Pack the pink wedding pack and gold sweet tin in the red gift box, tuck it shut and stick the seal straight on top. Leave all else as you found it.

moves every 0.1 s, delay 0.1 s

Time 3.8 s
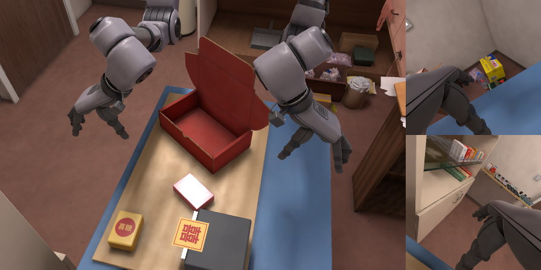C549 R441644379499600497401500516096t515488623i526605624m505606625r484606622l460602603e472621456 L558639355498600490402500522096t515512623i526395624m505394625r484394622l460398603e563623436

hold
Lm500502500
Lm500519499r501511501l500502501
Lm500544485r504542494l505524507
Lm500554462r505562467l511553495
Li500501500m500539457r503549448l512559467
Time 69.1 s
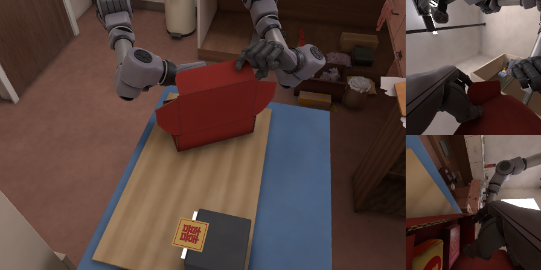C549 R505649416568565465555487583026t515519625i523576626m505544574r489540566l473538560e432621483 L526621404432522430538592493016t515475624i522431626m505457574r489460566l473462559e544620506

R469484480496511488500 L509494505501498497500
R467488480496512487500 L518490512496496491500
R467488479496513487500 L524486516494494488500
R467487478496513487500 L521491515494494486500
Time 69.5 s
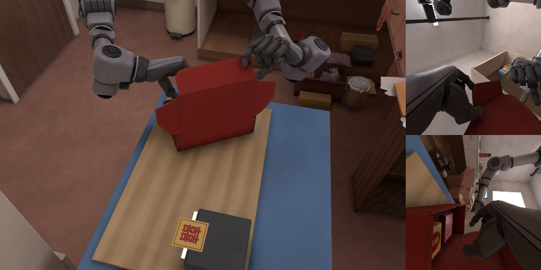C549 R492641407571551452564481574025t515519625i523575626m505544574r489540566l473538560e418621484 L532618407437528427544589496017t515476624i522432626m505457574r489460566l473462559e550620513

R467488478496513488500 L514500512494494485500
R468489478496513488500 L505510507493494485500
R471490480496512489500 L500517505493493485500
R477492485497509492500 L498520505493493485500
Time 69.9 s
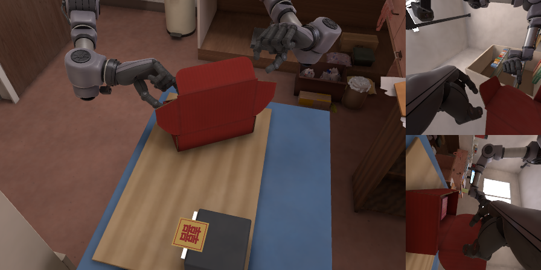C549 R478635397569536437572472563025t515519625i523575626m505544574r489540566l473538560e408620486 L538619411451533419564577493017t515476624i522432626m505457574r489460566l473462559e554620521

R486495490498506495500 L498519505494494485500
R494498495499504497500 L500516505494494485500
L501513505493494485500
L501512506494494485500
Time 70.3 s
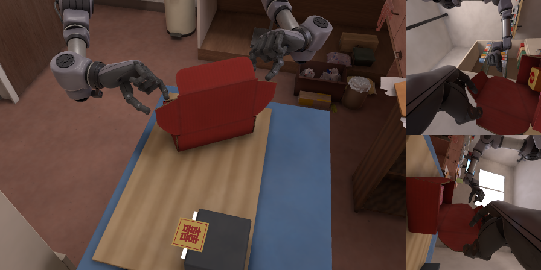C549 R473633393566530431575468558025t515519625i523575626m505544574r489540566l473538560e406619486 L538626413466535413578562493017t515476624i522432626m505457574r489460566l473462559e553620526

L502511505494493486500
L502510505494493486500
L501510505494494486500
L501508504496496490500
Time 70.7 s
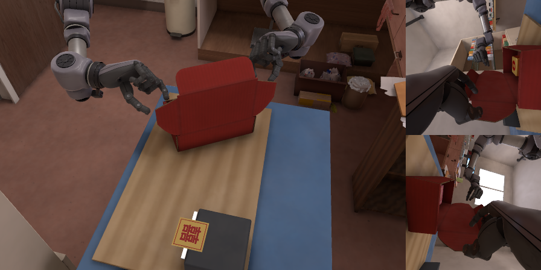C549 R473633393566530431575468558025t515519625i523575626m505544574r489540566l473538560e406619486 L539631415482532407590543497017t515476624i522432626m505457574r489460566l473462559e551620533

L501504502497497494500
L501502501499499497500
hold
L500500500
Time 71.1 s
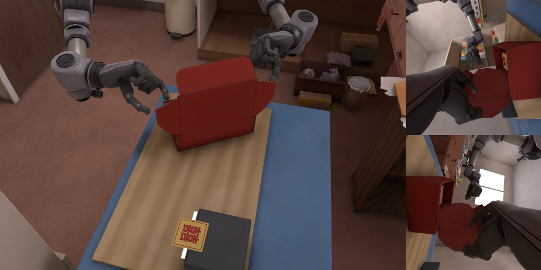C549 R473633393566530431575468558025t515519625i523575626m505544574r489540566l473538560e406619486 L540633416490529405595532499017t515476624i522432626m505457574r489460566l473462559e550619536

L500500500500500500500
R500501499499499500500t500499500i500501500 L500500499t500502500i500498500
R503503493499498500500t500498500i500502500 L502503493499501500500t500505500i500494500
R505505486499497499500 L504506486499503500500t500507500i501492500
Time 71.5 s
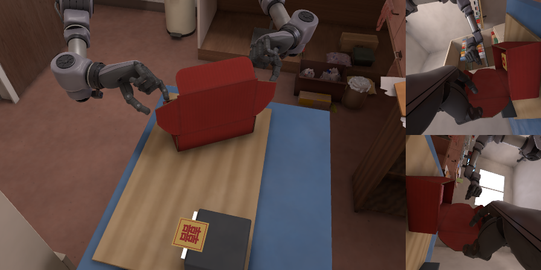C549 R473634393566529431575468559026t515518625i523575626m505544574r489540566l473538560e406619486 L540634416489529405595532499018t515477624i522431626m505457574r489460566l473462559e550619536

R507504482 L505504481
R507501482 L505501481
R506500486500499501500 L504500485500501500500
R505500490500498501500 L502499489500502500500
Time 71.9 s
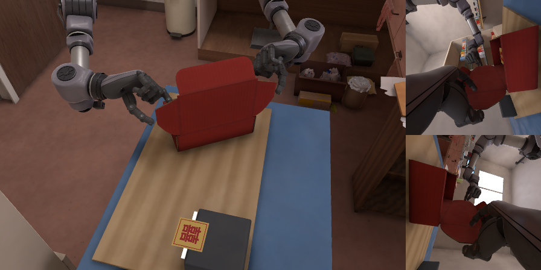C549 R476635385569528433573468561028t515517625i523576626m505544574r489540566l473538560e411619477 L542635408486528405595532496028t515483624i523424626m505457574r489460566l473462559e551620526

R507500495500498500500 L498499492500502500500
R508500500 L494500495
R509501504500502500500 L490501498500498500500
R508501505500506500500 L489501499500494500500
